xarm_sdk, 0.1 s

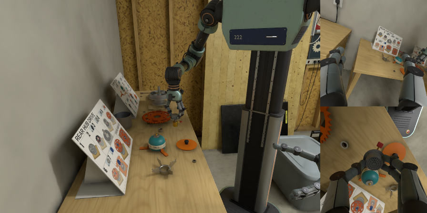R 265 -337 148, 0 0 -100, -13 99 0, 32, tips 0 -25 145, 12 25 146, -12 23 146. L 473 254 213, 58 -81 -7, -74 -56 38, 126, tips 0 75 145, 12 -74 147, -12 -74 147. Base. Camera 1047 333 598, -66 -66 -36, -69 72 -5
right.set_servo_cartesian([264.6, -337.2, 148.0, 179.8, 0.0, -172.7])
right.set_gripper_position(215)
right.move_thumb(0.0, -24.9, 144.9)
right.move_index(11.5, 25.1, 146.5)
right.move_middle(-11.5, 22.9, 146.1)
left.set_servo_cartesian([472.6, 254.0, 212.5, 100.5, -67.3, 25.8])
left.set_gripper_position(850)
left.move_thumb(0.0, 75.2, 145.4)
left.move_index(11.5, -74.1, 146.5)
left.move_middle(-11.5, -74.1, 146.5)
base.move(0.0, 0.0, 0.0)

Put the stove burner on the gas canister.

right.set_servo_cartesian([318.9, -339.4, 168.3, 179.9, 0.0, -172.8])
right.set_gripper_position(117)
right.move_thumb(0.0, -11.1, 140.9)
right.move_index(11.5, 12.8, 143.5)
right.move_middle(-11.5, 13.8, 143.3)
left.set_servo_cartesian([473.0, 254.5, 212.0, 100.4, -67.3, 25.9])
base.move(0.1, 0.0, 0.0)
